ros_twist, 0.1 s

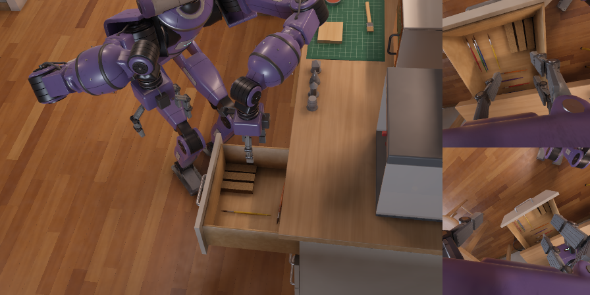R 486 -310 992, 0 0 -100, 0 100 0, 128. L 598 -92 810, 0 0 -100, -70 71 0, 70. Camera 1493 -649 2124, -56 29 -77, 57 82 -11

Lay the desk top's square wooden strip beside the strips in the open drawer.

finished: true
